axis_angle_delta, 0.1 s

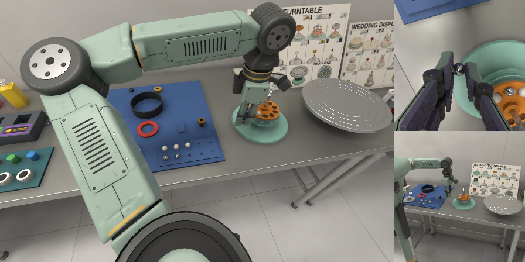R 572 -209 104, 3 -1 -100, 97 -25 3, 14. Base. Head -10 50. Camera 232 -13 486, 63 -11 -77, -17 -99 0

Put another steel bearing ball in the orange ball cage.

position: 1.3 -5.1 0.9; rotation: -0.29 -0.45 -0.85 2.6; gripper: 1.0
base: 0.0 0.0 0.0
head: 0.0 -0.1
